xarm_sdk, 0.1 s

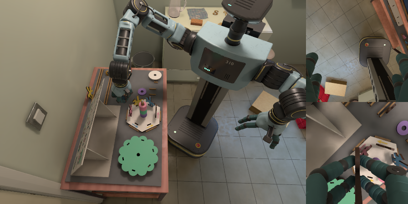R 478 -330 236, -4 -15 -99, -97 22 0, 0, tips 18 -7 130, 19 8 130, -19 8 131, -19 -8 131. L 356 253 307, 0 0 -100, 0 -100 0, 112, tips 19 66 131, 19 -66 131, -19 -66 131, -19 66 131. Base. Camera 790 59 936, -45 -30 -84, -55 83 0
right.set_servo_cartesian([478.3, -329.6, 236.1, 179.9, -8.9, -102.9])
right.set_gripper_position(0)
right.move_thumb(18.5, -7.1, 129.7)
right.move_index(18.6, 8.2, 130.4)
right.move_middle(-18.6, 7.8, 130.9)
right.move_ring(-18.6, -7.5, 130.9)
left.set_servo_cartesian([355.7, 253.2, 306.8, -179.9, 0.1, 0.0])
left.set_gripper_position(850)
left.move_thumb(18.6, 66.1, 131.0)
left.move_index(18.6, -66.1, 131.0)
left.move_middle(-18.6, -66.1, 131.0)
left.move_ring(-18.6, 66.1, 131.0)
base.move(0.0, 0.0, 0.0)

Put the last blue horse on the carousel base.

right.set_servo_cartesian([485.6, -280.4, 169.0, 180.0, -9.7, -92.6])
right.set_gripper_position(2)
right.move_thumb(18.7, 14.9, 116.8)
right.move_index(18.6, -25.8, 105.2)
right.move_middle(-18.6, -27.6, 103.9)
right.move_ring(-18.6, 27.5, 104.9)
left.set_servo_cartesian([355.8, 253.1, 306.7, -179.9, 0.1, 0.0])
base.move(0.0, -0.1, 0.0)
